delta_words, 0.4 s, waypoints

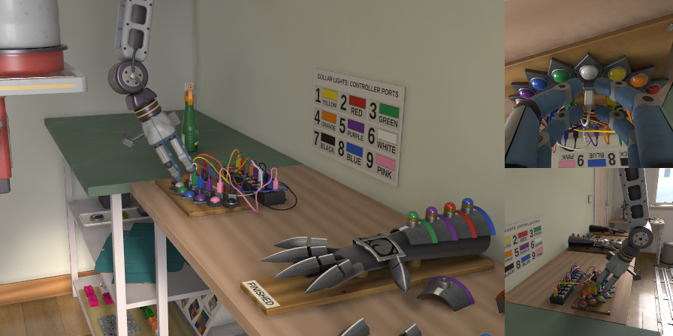R -156 394 1409, 48 87 7, -14 -1 99, 12, tips 18 -14 147, 18 14 147, -18 14 147, -18 -14 147. Base. Camera 451, 0 26 96, 100 -1 0

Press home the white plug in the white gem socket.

R right 1 down 3 open 4t500496500i500504500m500492496r500508496 B500500500
